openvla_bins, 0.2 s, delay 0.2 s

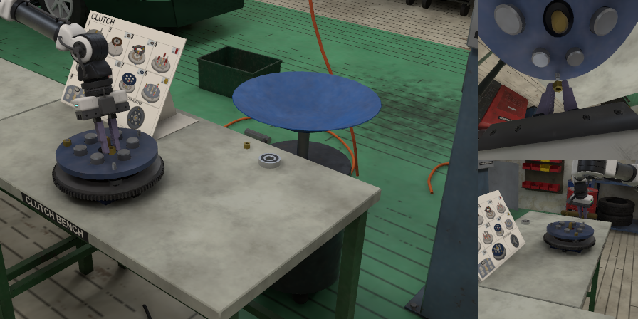R -292 -29 1456, 18 97 18, 84 -24 49, 16. Base. Camera 820, 1 -88 -48

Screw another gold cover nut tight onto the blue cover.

128 136 131 129 128 128 20 128 128 128
